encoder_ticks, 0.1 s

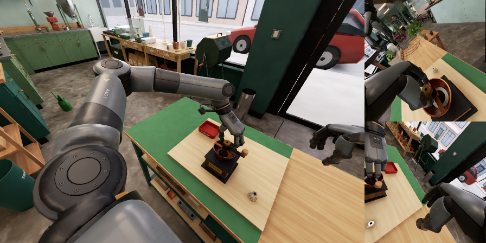R joints 76 71 -60 102 -98 64 -155, 568 -100 1136, 0 -1 -100, 90 44 0, 41, tips 17 18 123, 26 75 125, 6 76 125, -13 40 67. L joints 80 75 -81 106 130 -57 -62, 528 157 1020, 1 -1 -100, 10 100 -1, 35, tips 17 -21 124, 26 -73 124, 6 -72 124, -13 -40 67. Torso joints 706. Camera 115 55 1469, 57 50 -66, 66 -75 0
2915,2851,1368,3214,936,2775,287,41,17,18,123,26,75,125,6,76,125,-13,40,67,2953,2900,1130,3250,3522,1401,1342,35,17,-21,124,26,-73,124,6,-72,124,-13,-40,67,706

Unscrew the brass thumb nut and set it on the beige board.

2915,2850,1368,3212,936,2775,285,41,17,18,123,26,75,124,6,76,125,-13,41,67,2954,2899,1128,3249,3520,1401,1346,35,17,-21,124,26,-72,125,6,-72,124,-13,-40,66,706
